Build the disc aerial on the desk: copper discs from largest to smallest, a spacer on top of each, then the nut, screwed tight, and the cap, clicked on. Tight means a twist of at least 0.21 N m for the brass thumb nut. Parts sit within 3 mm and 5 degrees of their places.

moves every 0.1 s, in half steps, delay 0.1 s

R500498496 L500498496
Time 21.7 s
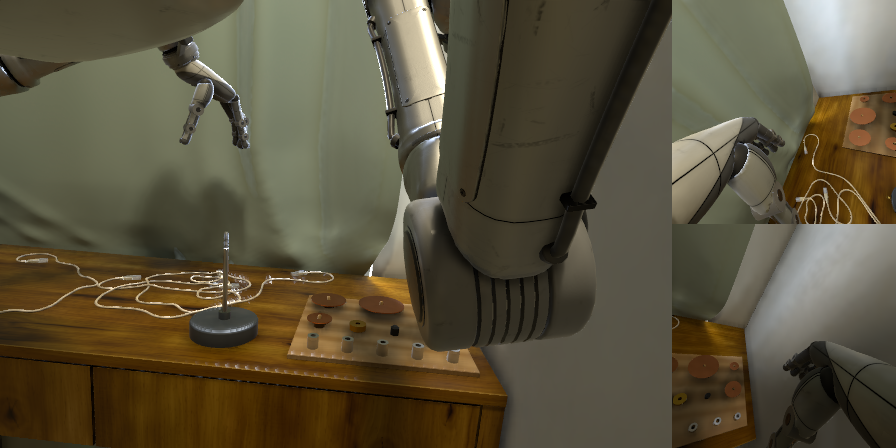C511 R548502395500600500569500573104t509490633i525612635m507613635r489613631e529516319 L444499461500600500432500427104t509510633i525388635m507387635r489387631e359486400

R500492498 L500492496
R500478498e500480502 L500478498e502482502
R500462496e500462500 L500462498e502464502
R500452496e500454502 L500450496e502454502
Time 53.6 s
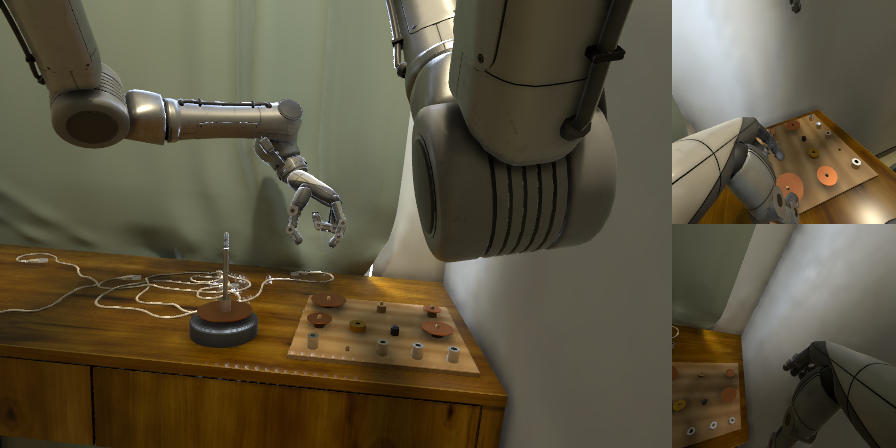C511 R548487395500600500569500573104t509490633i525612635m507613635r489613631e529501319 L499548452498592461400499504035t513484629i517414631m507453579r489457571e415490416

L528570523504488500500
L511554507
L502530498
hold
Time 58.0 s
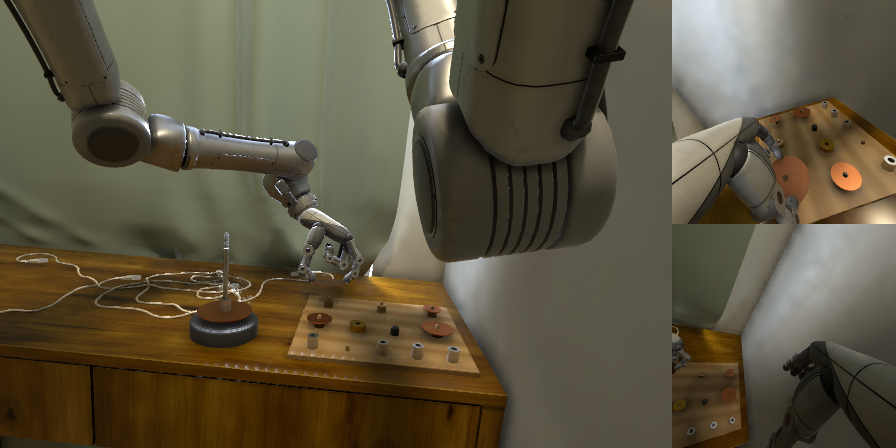C511 R548487395500600500569500573104t509490633i525612635m507613635r489613631e529501319 L503562449500593463400499498036t513486627i517415626m507452568r489454560e417495411

L469440473502516500500t501487498
L459422466504520500500t501487498
L452410460504522500500t501487498
L452408458502522502500t501487498
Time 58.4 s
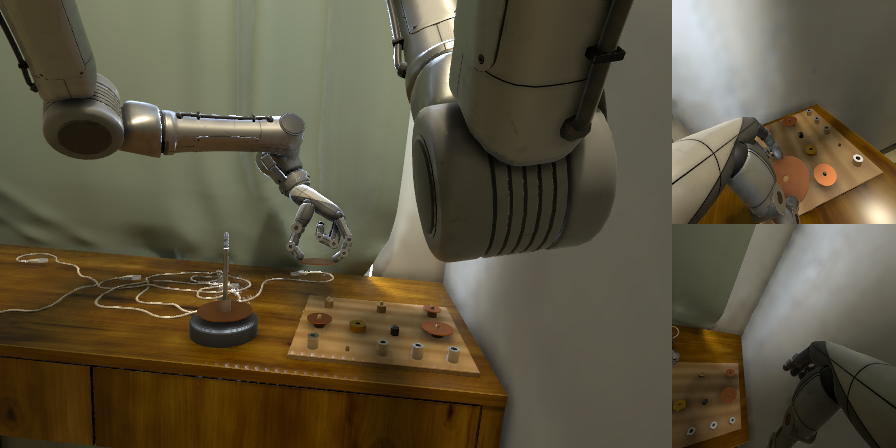C511 R548487395500600500569500573104t509490633i525612635m507613635r489613631e529501319 L495546443496594467401500512036t513486627i517415626m507452568r489454560e404492412

L448414457502524502500t501487498
L443422451502526502500t501487498
L433438444502526500500t501487498
L424454439502524500500t501487498
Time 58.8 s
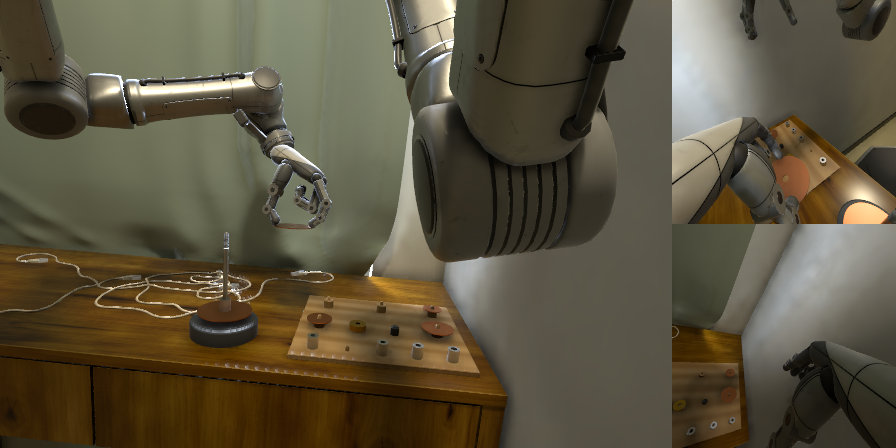C511 R548487395500600500569500573104t509490633i525612635m507613635r489613631e529501319 L482530433490595471404498529036t513486627i517415626m507452568r489454560e390485412

L418474433502522502500t501487498
L418490433502522502500t501487498
L431498444500520500500t501487498e447488473
L450504458500516500500t501487498
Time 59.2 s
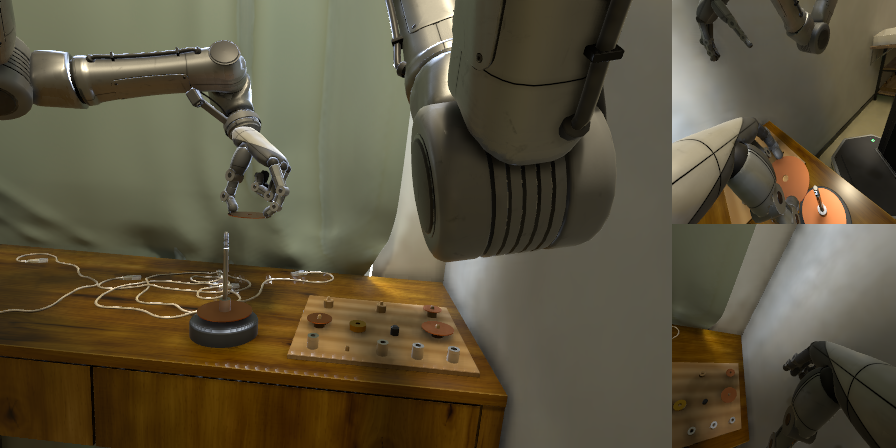C511 R548486395500600500569500573104t509490633i525612635m507613635r489613631e529501319 L465527420486596476410498544036t513486627i517415626m507452568r489453560e374481406

L470512475t501487498
L485518485t501487498
L493520493498502502500t501487498
L498520496t501487498
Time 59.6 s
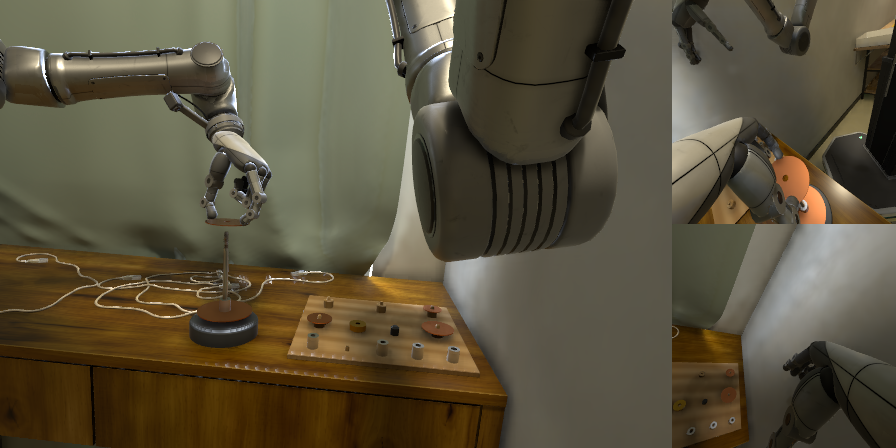C511 R548487395500600500569500573104t509490633i525612635m507613635r489613631e529501319 L461531417484596476412497547036t513486627i517415626m507452568r489453560e371481403

L500512496t501487498
Lt501487498
Lt501487498
Lt501487498
Lt501487498
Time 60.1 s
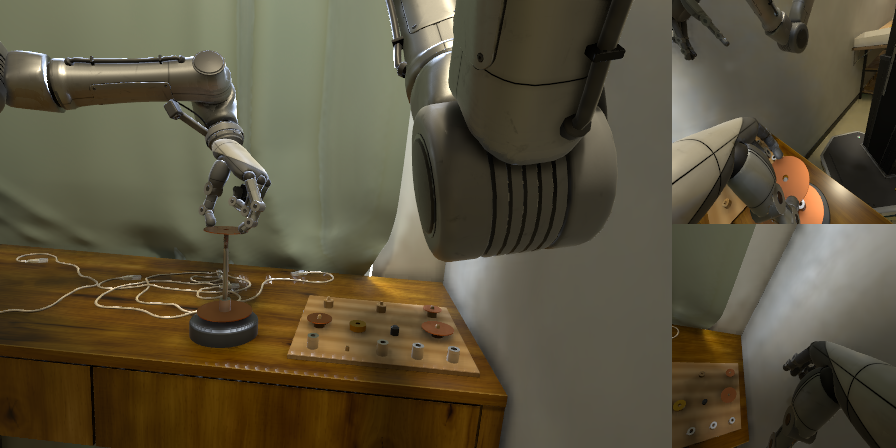C511 R548487395500600500569500573104t509490633i525612635m507613635r489613631e529501319 L461533417484596476412497548036t513486627i517415626m507452568r489453560e372481403

Lt501487498
Lt501487498
Lt501487498
Lt501487498
Lt501487498
L502498498t501487498
L502502500t501487498
L500504498t501487498
L500504498t501487498
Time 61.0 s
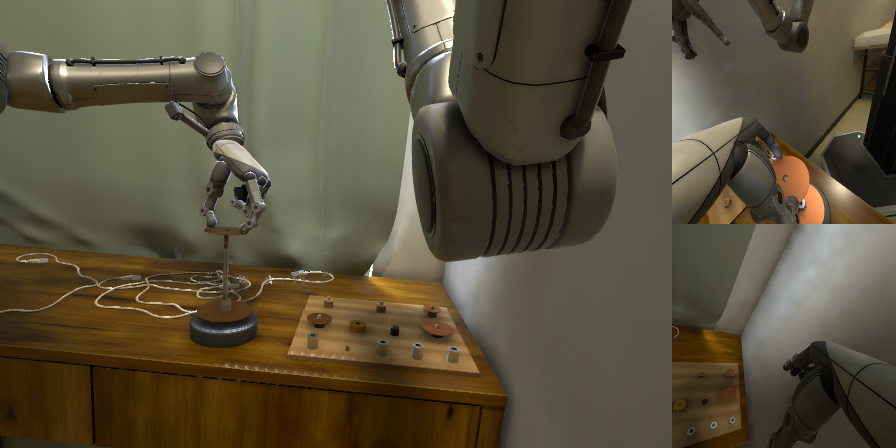C511 R548487395500600500569500573104t509490633i525612635m507613635r489613631e529501319 L461533417484596476412497548036t513486627i517415626m507452568r489453560e372482403

L500502496t501487498
L500500496502500500500t501487498
hold
hold
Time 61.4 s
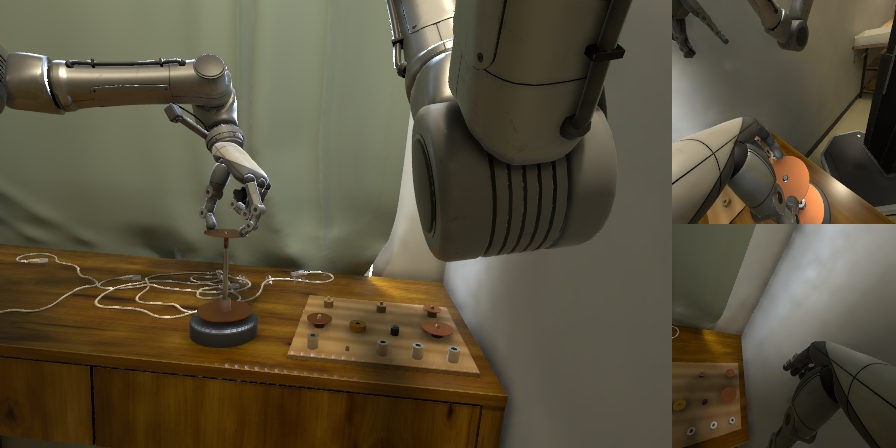C511 R548487395500600500569500573104t509490633i525612635m507613635r489613631e529501319 L461534417484596477412497548036t513486627i517415626m507452568r489453560e372482403

L502508498498500500500
L502518498496500502500
L502522498496500502500
L500522500496500502500
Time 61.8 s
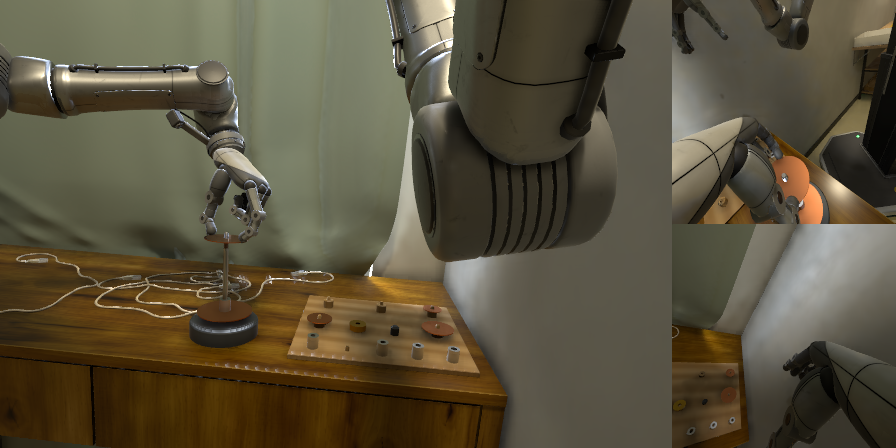C511 R548487395500600500569500573104t509490633i525612635m507613635r489613631e529501319 L461538417483595474412497548036t513486627i517415626m507452568r489453560e373483403

L500518498496500502500
L500512498
L500506498
hold
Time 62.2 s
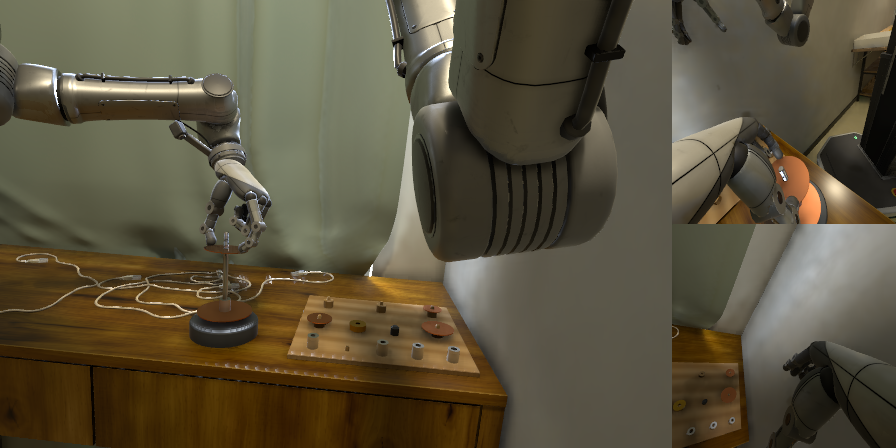C511 R548487395500600500569500573104t509490633i525612635m507613635r489613631e529501319 L461541417482594473412497548036t513486627i517415626m507452568r489453560e375485403

hold
hold
L502512498
L502532498
L500552498
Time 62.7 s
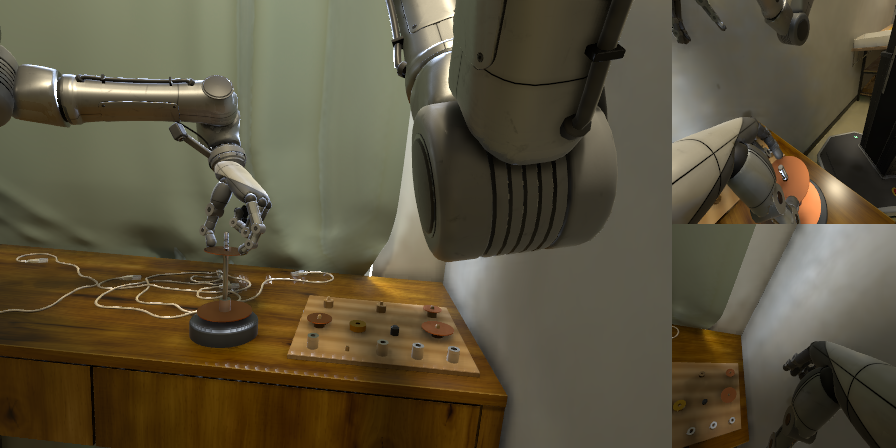C511 R548487395500600500569500573104t509490633i525612635m507613635r489613631e529501319 L461543417482594473412497548036t513486627i517415626m507452568r489454560e376486402

L500564498
L500564498
L500554498
L500538496
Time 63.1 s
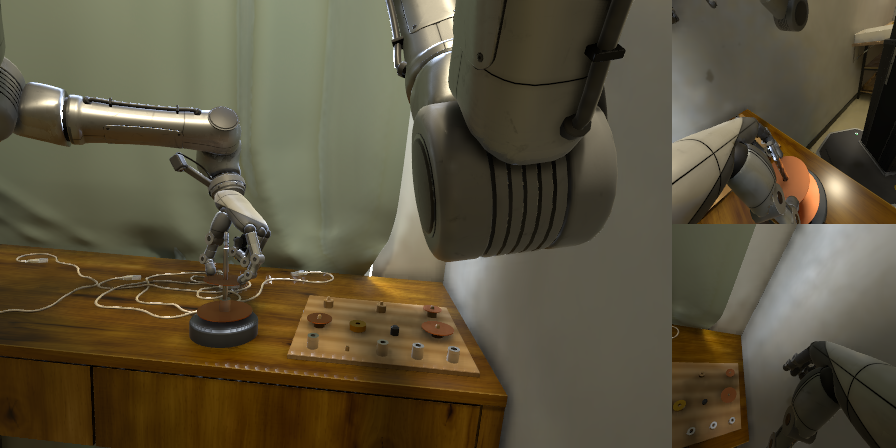C511 R548487395500600500569500573104t509490633i525612635m507613635r489613631e529501319 L461557417482594472412497548036t513486627i517415626m507452568r489454560e379491399

L500522498
L500510498
hold
hold
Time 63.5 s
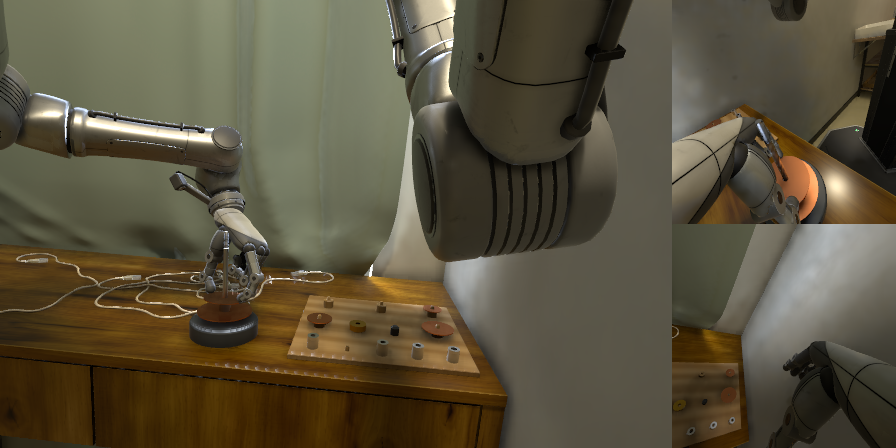C511 R548487395500600500569500573104t509490633i525612635m507613635r489613631e529501319 L461562417482594473412497548036t513486627i517415626m507452568r489453560e380492399

Lt500493499i500506499
Lt500499500i501500500
Lt500501501i500499501
hold
Li500498502
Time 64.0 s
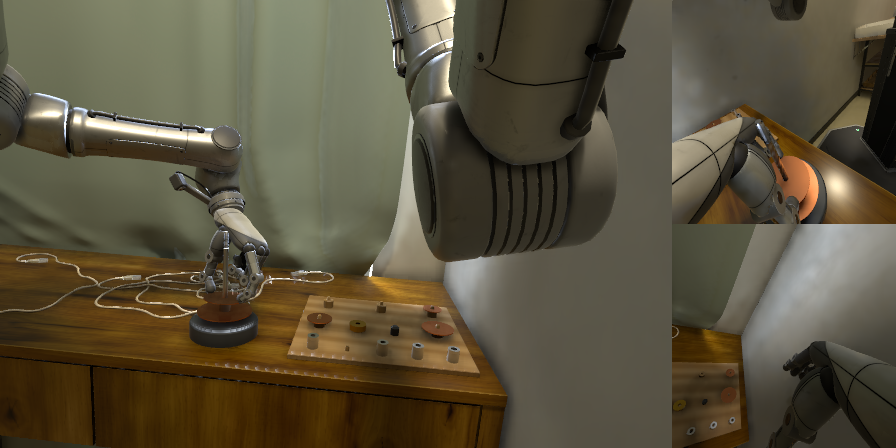C511 R548487395500600500569500573104t509490633i525612635m507613635r489613631e529501319 L461562417482594473412497548037t513487628i517415626m507452568r489453560e380492399

Lt500501501i500498502
Lt499503503i500497503
hold
hold
